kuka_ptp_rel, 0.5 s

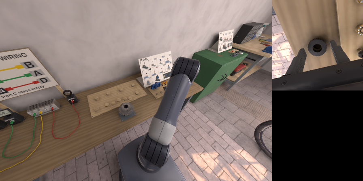R joints 55 51 76 0 53 -150, 360 -419 20, 0 1 -100, 100 9 0, 57. Torso joints 530. Base. Camera 12 115 688, 62 -31 -72, -45 -89 0

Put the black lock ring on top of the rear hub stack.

PTP_REL {A1 0.09, A2 0.70, A3 0.02, A4 0.00, A5 -0.64, A6 -0.11}
GRIP(30.7)
